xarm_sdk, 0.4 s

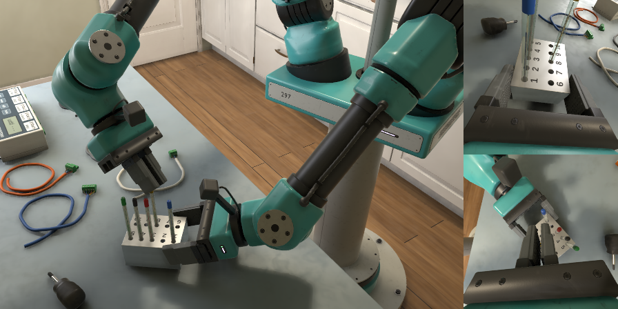R 776 -3 151, -2 69 -72, 100 2 0, 6. L 763 30 43, 54 -79 -31, -83 -56 0, 75. Camera 1120 450 606, -62 -52 -59, -64 77 0
right.set_servo_cartesian([776.0, -2.6, 150.6, -179.8, -43.9, 91.3])
right.set_gripper_position(53)
left.set_servo_cartesian([762.9, 30.5, 42.9, -180.0, -72.2, -55.8])
left.set_gripper_position(678)

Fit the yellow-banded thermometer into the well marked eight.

right.set_gripper_position(224)
left.set_servo_cartesian([762.9, 30.1, 42.9, -180.2, -72.2, -55.5])
left.set_gripper_position(588)
